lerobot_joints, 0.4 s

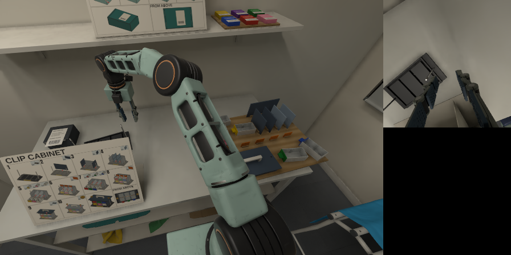R joints -10 61 38 54 -35 74 54, 627 290 187, 2 1 -100, -22 -98 -1, 44. Torso joints 424. Base. Head -12 47. Camera -2 118 740, 66 -14 -73, -21 -98 0
{"j1.pos": -9.7, "j2.pos": 60.7, "j3.pos": 38.5, "j4.pos": 53.7, "j5.pos": -34.5, "j6.pos": 73.7, "j7.pos": 53.5, "grip.pos": 32, "t1.pos": 424.2, "forward.pos": 0.0, "left.pos": 0.0, "turn_left.pos": 0.0, "pan.pos": -12.1, "tilt.pos": 47.2}

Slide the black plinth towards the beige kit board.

{"j1.pos": -20.8, "j2.pos": 70.4, "j3.pos": 35.1, "j4.pos": 32.7, "j5.pos": -33.9, "j6.pos": 80.9, "j7.pos": 59.9, "grip.pos": 32, "t1.pos": 424.3, "forward.pos": 0.0, "left.pos": 0.0, "turn_left.pos": 0.0, "pan.pos": -12.1, "tilt.pos": 47.2}
